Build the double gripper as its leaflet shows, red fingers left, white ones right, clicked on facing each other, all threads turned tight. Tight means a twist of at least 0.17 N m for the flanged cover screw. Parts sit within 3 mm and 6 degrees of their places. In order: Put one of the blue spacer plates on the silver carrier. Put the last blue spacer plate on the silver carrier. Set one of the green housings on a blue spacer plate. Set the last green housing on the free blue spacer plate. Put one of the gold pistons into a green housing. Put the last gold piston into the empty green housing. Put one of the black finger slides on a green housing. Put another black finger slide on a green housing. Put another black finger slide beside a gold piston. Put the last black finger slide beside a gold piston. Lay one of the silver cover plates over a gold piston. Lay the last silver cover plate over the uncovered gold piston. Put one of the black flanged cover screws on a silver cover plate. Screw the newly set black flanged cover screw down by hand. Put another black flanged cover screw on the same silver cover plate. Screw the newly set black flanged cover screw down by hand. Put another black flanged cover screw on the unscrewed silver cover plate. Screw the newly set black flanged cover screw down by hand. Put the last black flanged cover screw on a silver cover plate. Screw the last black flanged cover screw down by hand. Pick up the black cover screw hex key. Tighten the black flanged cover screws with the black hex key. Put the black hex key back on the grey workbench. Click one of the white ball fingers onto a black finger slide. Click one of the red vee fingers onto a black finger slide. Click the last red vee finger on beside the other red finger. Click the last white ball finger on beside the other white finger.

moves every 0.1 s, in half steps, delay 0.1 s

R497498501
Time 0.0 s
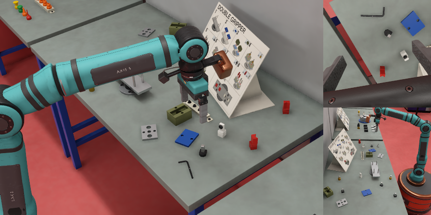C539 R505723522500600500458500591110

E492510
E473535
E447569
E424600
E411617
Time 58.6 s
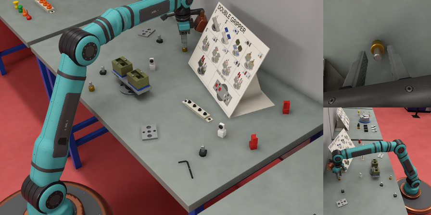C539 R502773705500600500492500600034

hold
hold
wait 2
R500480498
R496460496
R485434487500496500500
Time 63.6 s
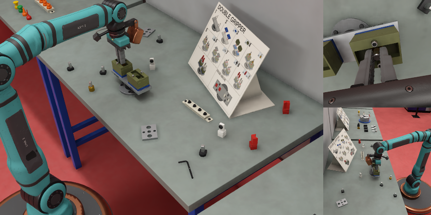C539 R436757652500600500443500582011

R498500499500500500510
R498500499500500500508
hold
hold
R499486497
R499466497
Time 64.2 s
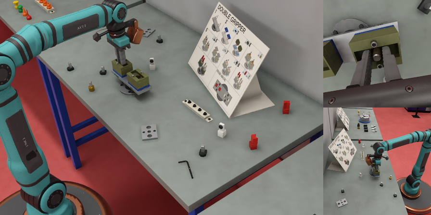C539 R436757652500600499443500582019

R484452491500506500500
R456450482500518500500
R418468468500532500515
R382494454501548498500
R357520447503556499500
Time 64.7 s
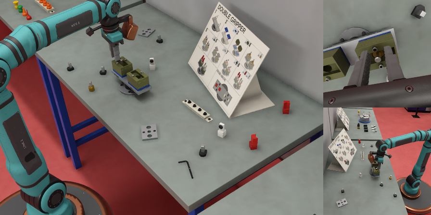C539 R428750649500600499452500588033

R350544443502562501500
R372558449502556501500
R408564464499544502500
R449556479500528502500
R477536491
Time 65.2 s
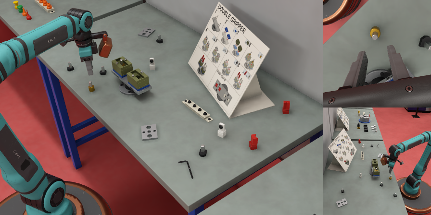C539 R403760640501600500488500599034

hold
R496502498500502500500
hold
hold
hold
R498520500
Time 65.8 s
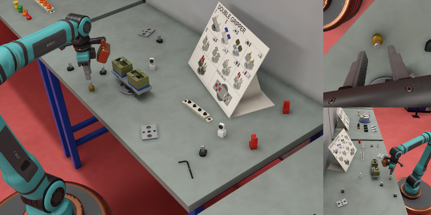C539 R402763639500600500492500600034

R498540500
R498550500
R498544500
R498532500
R498524498
